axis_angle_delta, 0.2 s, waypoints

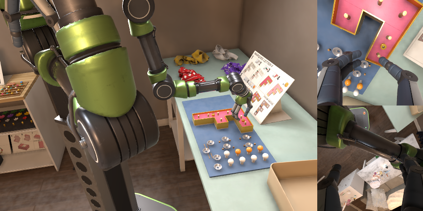R 234 -342 1600, 0 0 -100, 100 0 0, 126, tips 0 -75 146, 12 74 147, -12 74 147. L 463 495 905, -1 -2 -100, 61 79 -3, 38, tips 0 28 146, 12 -27 146, -12 -27 147. Base. Camera 624 -626 1736, -42 71 -56, 89 45 -9

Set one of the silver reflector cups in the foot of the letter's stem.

right position: 0.0 0.0 0.0; rotation: 0.48 -0.87 0.03 0.1
left position: -1.1 -6.6 0.1; rotation: 0.00 0.01 1.00 4.0; gripper: 3.9; thumb: 0.0 0.1 0.0; index: 0.0 -0.1 0.0; middle: 0.0 -0.2 0.0
base: 0.0 0.0 0.0
